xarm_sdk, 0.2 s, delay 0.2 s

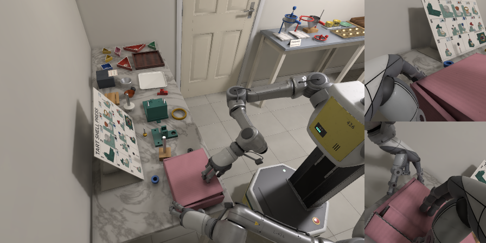R 696 52 896, 23 5 -97, 95 20 24, 46, tips 14 21 134, 26 82 135, 7 84 135, -11 43 71. L 827 139 848, -1 -59 -80, -95 26 -18, 104, tips 9 10 133, 27 -109 136, 7 -113 136, -11 -44 71. Base. Camera 940 428 1680, -17 -67 -73, -98 22 3
right.set_servo_cartesian([695.7, 51.8, 896.2, 166.2, -0.1, 102.2])
right.set_gripper_position(377)
right.move_thumb(13.7, 20.8, 134.2)
right.move_index(25.9, 82.0, 135.4)
right.move_middle(6.8, 84.1, 135.4)
right.move_ring(-10.6, 43.5, 71.3)
left.set_servo_cartesian([827.2, 138.7, 847.6, -167.5, -34.5, -112.8])
left.set_gripper_position(850)
left.move_thumb(8.8, 9.7, 133.1)
left.move_index(26.6, -109.0, 136.0)
left.move_middle(6.8, -113.0, 135.6)
left.move_ring(-10.8, -43.6, 71.4)
base.move(0.0, 0.0, 0.0)

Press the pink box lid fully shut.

right.set_servo_cartesian([688.8, 51.1, 877.3, 174.2, 0.1, 102.2])
right.set_gripper_position(367)
right.move_thumb(13.7, 19.7, 134.2)
right.move_index(26.0, 82.0, 135.2)
right.move_middle(6.8, 80.1, 135.4)
right.move_ring(-10.6, 43.6, 70.8)
left.set_servo_cartesian([826.3, 138.1, 845.8, -167.8, -34.4, -112.9])
left.set_gripper_position(836)
left.move_thumb(8.9, 9.2, 133.4)
left.move_index(25.5, -106.3, 136.2)
left.move_middle(6.7, -112.4, 135.6)
left.move_ring(-10.8, -43.6, 71.1)
base.move(-0.1, 0.0, 0.0)
